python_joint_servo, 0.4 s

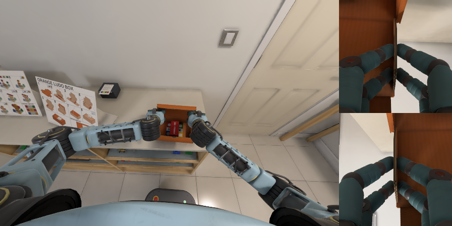R joints 17 28 -49 125 -14 -83 -31, 498 -106 962, 81 -5 -59, 7 100 1, 0, tips 19 -6 130, 19 6 130, -19 8 130, -19 -5 131. L joints 49 38 -79 123 3 -88 -6, 500 97 961, 79 5 -61, -7 100 -1, 0, tips 19 6 130, 19 -7 130, -19 -8 130, -19 5 130. Torso joints 753. Base. Head 4 52. Camera 128 5 1446, 62 4 -79, 7 -100 0
right.servo_j([0.300, 0.484, -0.862, 2.173, -0.244, -1.453, -0.544])
right.gripper.move(0.000)
right.move_thumb(0.019, -0.006, 0.130)
right.move_index(0.019, 0.006, 0.130)
right.move_middle(-0.019, 0.008, 0.130)
right.move_ring(-0.019, -0.005, 0.131)
left.servo_j([0.853, 0.661, -1.372, 2.141, 0.057, -1.528, -0.109])
left.gripper.move(0.000)
left.move_thumb(0.019, 0.006, 0.130)
left.move_index(0.019, -0.007, 0.130)
left.move_middle(-0.019, -0.008, 0.130)
left.move_ring(-0.019, 0.005, 0.130)
torso.move(0.753)
base.move(0.000, 0.000, 0.000)
head.move(0.069, 0.902)

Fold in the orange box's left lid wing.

right.servo_j([0.121, 0.605, -1.005, 2.127, -0.776, -1.167, -0.228])
right.move_thumb(0.019, 0.012, 0.120)
right.move_index(0.019, -0.022, 0.112)
right.move_middle(-0.019, -0.023, 0.109)
right.move_ring(-0.019, 0.026, 0.110)
left.servo_j([0.738, 0.703, -1.618, 2.118, -0.537, -1.468, 0.121])
left.move_thumb(0.019, -0.014, 0.118)
left.move_index(0.019, 0.020, 0.114)
left.move_middle(-0.019, 0.021, 0.111)
left.move_ring(-0.019, -0.022, 0.112)
